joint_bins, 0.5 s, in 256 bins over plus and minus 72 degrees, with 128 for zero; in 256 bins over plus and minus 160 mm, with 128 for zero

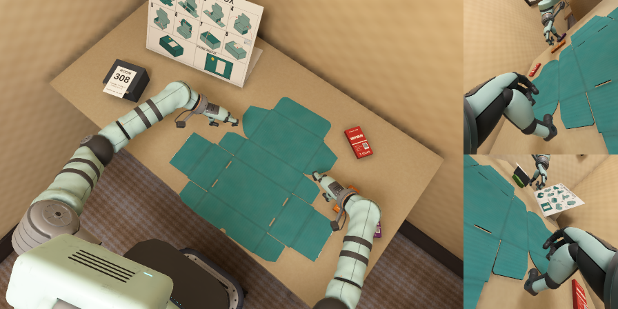R joints 43 31 -24 57 109 -70 -49, 588 -179 57, 11 25 -96, 40 87 28, 28, tips 13 11 90, 13 68 91, 5 37 63. L joints 43 36 -27 66 110 -68 -41, 583 180 88, 11 -25 -96, -42 87 -27, 28, tips 13 -11 90, 13 -68 91, 5 -37 63. Torso joints 285. Base. Camera 175 -142 1144, 30 22 -93, 57 -82 -1

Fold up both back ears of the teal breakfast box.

129 121 131 110 129 130 112 90 128 128 128 128 128 128 128 128 128 129 114 132 101 129 131 101 90 128 128 128 128 128 128 128 128 128 128 128 128 128
